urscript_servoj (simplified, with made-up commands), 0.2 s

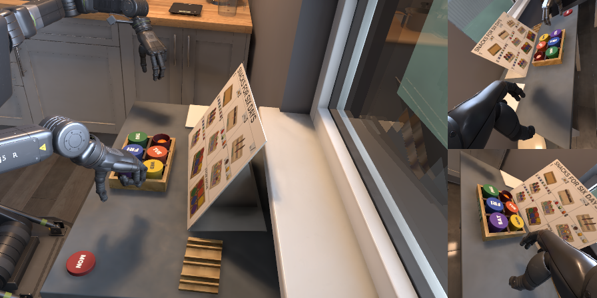R joints 119 69 -116 121 83 -42 13, 469 -226 78, 2 0 -100, 75 66 2, 70, tips 15 4 124, 23 89 126, 6 89 125, -10 40 66, -21 40 59. L joints 111 77 -94 107 108 -61 -22, 480 312 143, 0 0 -100, -64 76 -1, 64, tips 15 -7 124, 24 -86 125, 6 -86 125, -10 -40 66, -21 -39 59. Torso joints 179. Base. Camera 631 -865 641, 9 82 -56, 100 -5 8
right: servoj([2.0817, 1.1998, -2.0307, 2.1063, 1.4439, -0.7408, 0.2341])
right: rq_move(70)
right: set_thumb([0.015, 0.004, 0.124])
right: set_index([0.023, 0.089, 0.126])
right: set_middle([0.006, 0.089, 0.125])
right: set_ring([-0.010, 0.040, 0.066])
right: set_little([-0.021, 0.040, 0.059])
left: servoj([1.9383, 1.3366, -1.6454, 1.8660, 1.8812, -1.0574, -0.3904])
left: rq_move(85)
left: set_thumb([0.015, -0.007, 0.124])
left: set_index([0.024, -0.086, 0.125])
left: set_middle([0.006, -0.086, 0.125])
left: set_ring([-0.010, -0.040, 0.066])
left: set_little([-0.021, -0.039, 0.059])
set_torso([0.179])
set_base([0.000, 0.000, 0.0000])

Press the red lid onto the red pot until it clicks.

right: servoj([2.0835, 1.3874, -2.0177, 2.0998, 1.5798, -0.7917, -0.0328])
right: set_little([-0.021, 0.039, 0.059])
left: servoj([1.9382, 1.3356, -1.6455, 1.8654, 1.8805, -1.0579, -0.3901])
left: rq_move(84)
left: set_little([-0.022, -0.039, 0.059])
set_base([0.000, 0.000, 0.0001])
